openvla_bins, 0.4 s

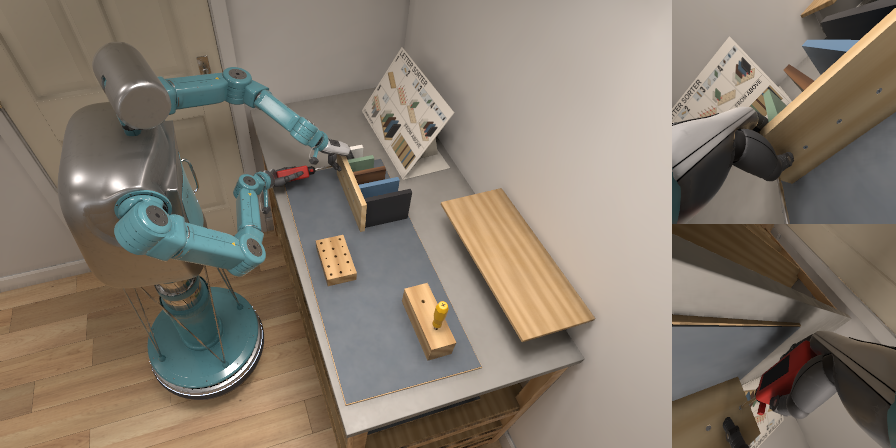R -132 -173 1624, 94 -22 26, -32 -31 90, 36, tips 7 20 123, 23 68 125, 4 73 126. L 15 -191 1616, 5 60 80, -94 30 -16, 8, tips 15 -46 120, 22 -68 128, 8 -70 128. Base. Camera 1219, 0 -63 -78

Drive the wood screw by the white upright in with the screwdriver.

129 127 128 128 128 128 55 128 128 128 128 128 128 128 128 128 128 128 128 128 128 128 0 128 128 128 128 128 128 128 128 128 128 128 128
